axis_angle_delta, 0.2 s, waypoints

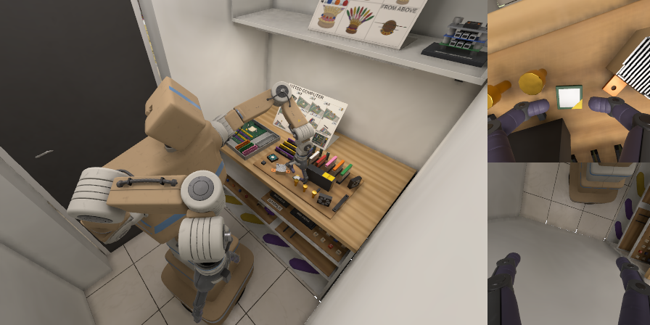R 404 -243 380, 0 0 -100, 0 100 0, 126, tips 0 -74 146, 0 74 147. L 339 485 30, 0 0 -100, -87 49 0, 47, tips 0 32 130, 0 -31 130. Base. Camera 560 -347 953, -40 59 -70, 84 54 -3

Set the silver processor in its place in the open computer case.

right rotation: 0.68 -0.73 -0.03 0.1
left position: -0.1 -0.1 -1.3; rotation: -0.58 -0.45 -0.67 0.5; gripper: 4.7; thumb: 0.0 0.0 0.0; index: 0.0 -0.1 0.0
base: 0.0 0.0 0.0
